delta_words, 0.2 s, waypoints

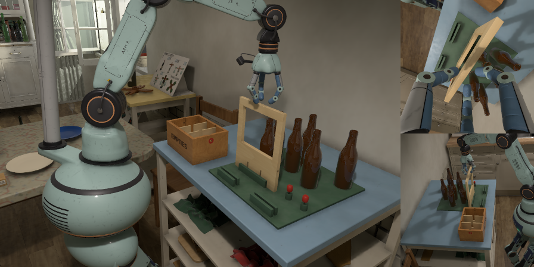R 211 287 977, -1 100 0, 86 0 50, 37, tips 0 -27 146, 22 13 147, -23 13 146. Base. Camera 596, 0 39 92, 100 -1 0

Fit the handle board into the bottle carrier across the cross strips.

R down 15 cw 1 open 1t500500500i501501499m500500500 B499500500
